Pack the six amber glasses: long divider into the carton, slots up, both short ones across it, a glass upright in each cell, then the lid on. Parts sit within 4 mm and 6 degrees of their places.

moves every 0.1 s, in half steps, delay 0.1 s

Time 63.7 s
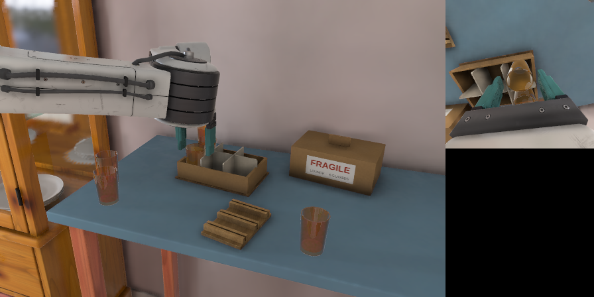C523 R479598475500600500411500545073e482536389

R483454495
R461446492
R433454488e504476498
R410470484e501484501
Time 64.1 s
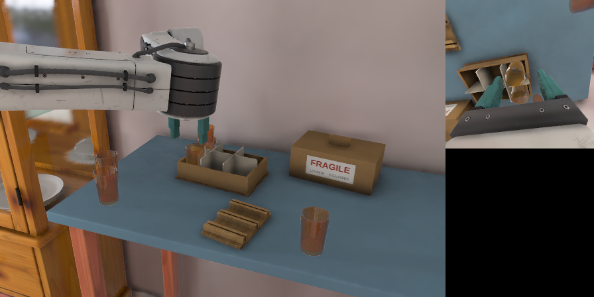C523 R473588474500600500411500545073e482532388

R396488482e497500506
R393498482e494508513
R393500482e491508519
R391500481e487506526
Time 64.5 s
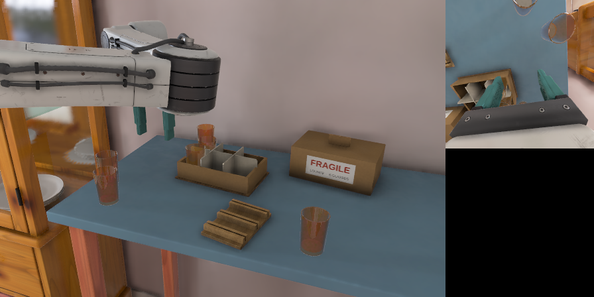C523 R449586470500600500411500545073e482531390

R393502482e486508528
R400506483
R417514485
R444520490
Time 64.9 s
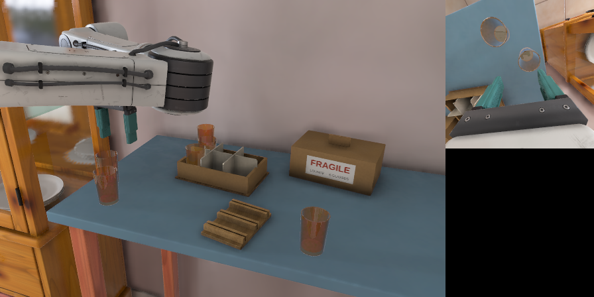C523 R430587466500600500411500545073e479533395

R470522495
R489516498
R499510499
R500506500
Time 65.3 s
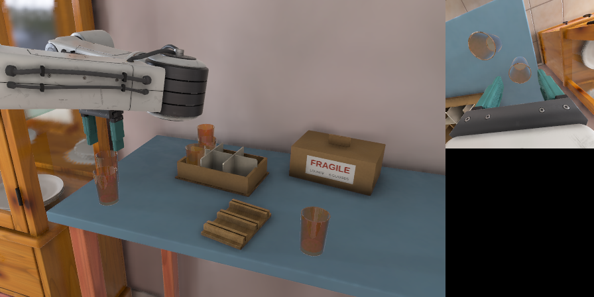C523 R424591465500600500411500545073e477536398

R500504500
R500502500
hold
hold
R499516499
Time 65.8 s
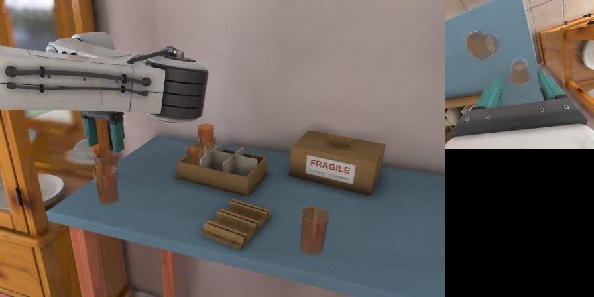C523 R424592465500600500411500545073e477537397

R497530500
R497534500
R500526500e499508499
R501516499
